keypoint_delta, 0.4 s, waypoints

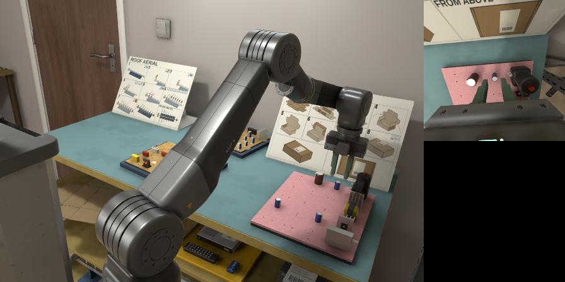R 405 495 906, -1 100 0, 84 1 -54, 28. Base. Camera 568, 1 41 91, 100 -3 0

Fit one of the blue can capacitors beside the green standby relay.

R498539499503500501503499501 B500500500
